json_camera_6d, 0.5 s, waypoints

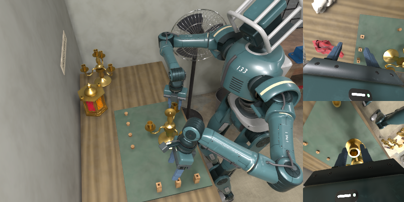R 121 27 1228, 2 71 70, 96 18 -21, 39. L 81 251 880, -26 77 58, -12 -62 77, 66. Base. Camera 1081, -3 -70 -72
{"right": {"position": [0.121, 0.027, 1.228], "rotation": [0.274, -0.682, 0.678, 0.962, 0.176, -0.211], "gripper": 0.039}, "left": {"position": [0.081, 0.251, 0.880], "rotation": [-0.959, -0.131, -0.251, -0.117, -0.623, 0.773], "gripper": 0.066}, "base": [0.000, 0.000, 0.000]}

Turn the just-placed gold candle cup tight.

{"right": {"position": [0.121, 0.027, 1.228], "rotation": [0.274, -0.682, 0.678, 0.962, 0.176, -0.211], "gripper": 0.016}, "left": {"position": [0.081, 0.251, 0.880], "rotation": [-0.959, -0.131, -0.251, -0.117, -0.623, 0.773], "gripper": 0.066}, "base": [0.000, 0.000, 0.000]}
